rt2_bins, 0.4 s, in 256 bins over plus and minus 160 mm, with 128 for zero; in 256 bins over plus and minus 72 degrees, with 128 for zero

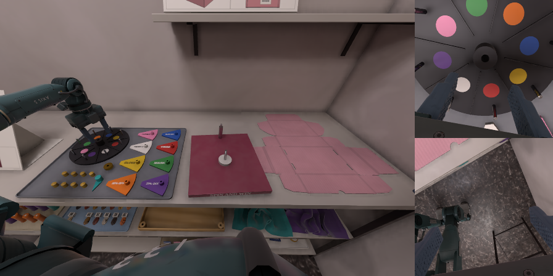R 352 -398 1052, 0 0 -100, 0 -100 0, 110. L 437 604 922, 0 -1 -100, 99 -13 1, 64. Base. Head 16 40. Camera 111 23 1300, 74 21 -64, 27 -96 0

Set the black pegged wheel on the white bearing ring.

0 128 128 128 128 128 128 0 126 146 128 128 128 128 107 128 128 128 128 128
